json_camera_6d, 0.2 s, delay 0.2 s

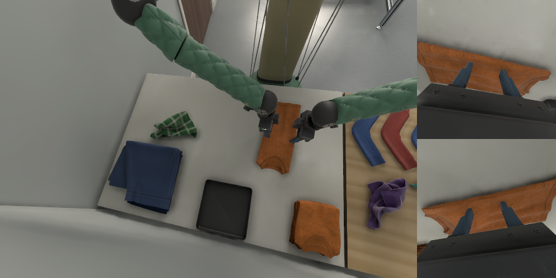R 272 -47 883, 34 40 85, 29 -91 31, 61. L 374 -23 859, -9 29 95, -30 91 -30, 60. Base. Camera 881, -13 -35 -93
{"right": {"position": [0.272, -0.047, 0.883], "rotation": [-0.895, -0.146, 0.422, 0.292, -0.906, 0.306], "gripper": 0.061}, "left": {"position": [0.374, -0.023, 0.859], "rotation": [0.950, 0.311, -0.006, -0.299, 0.906, -0.300], "gripper": 0.060}, "base": [0.000, 0.000, 0.000]}

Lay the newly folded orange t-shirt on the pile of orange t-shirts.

{"right": {"position": [0.275, -0.040, 0.903], "rotation": [-0.895, -0.145, 0.422, 0.292, -0.906, 0.307], "gripper": 0.061}, "left": {"position": [0.374, -0.016, 0.881], "rotation": [0.950, 0.311, -0.006, -0.298, 0.906, -0.301], "gripper": 0.060}, "base": [0.000, 0.000, 0.000]}
